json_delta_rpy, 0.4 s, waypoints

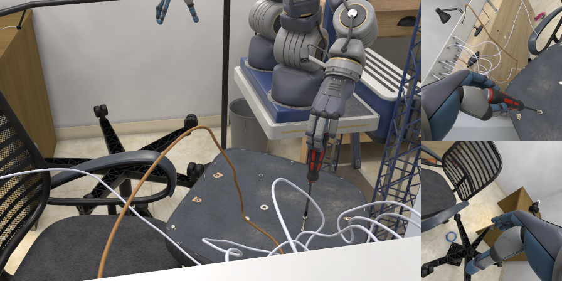R 521 7 951, 0 0 -100, 100 0 0, 81, tips 13 -10 103, 18 89 104, 3 90 105, -11 90 102. L 334 588 882, 2 3 -100, -61 -79 -4, 22, tips 13 -20 104, 20 -54 105, 6 -55 105, -8 -36 47. Camera 651 1224 1289, -16 -84 -51, -98 18 1

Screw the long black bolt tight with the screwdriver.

{"right": {"position": {"x": -0.2, "y": -0.1, "z": 0.1}, "rotation": {"roll": 0.0, "pitch": -0.1, "yaw": 0.0}}, "left": {"position": {"x": 1.9, "y": -4.1, "z": -1.1}, "rotation": {"roll": 0.7, "pitch": -0.1, "yaw": -1.0}, "grip": 0.09, "thumb": {"thumb_x": 1.6, "thumb_y": -22.4, "thumb_z": -7.0}, "index": {"index_x": -1.6, "index_y": 8.6, "index_z": -2.7}, "middle": {"middle_x": -1.0, "middle_y": 13.9, "middle_z": -6.0}, "ring": {"ring_x": 0.0, "ring_y": 0.0, "ring_z": -0.1}}}
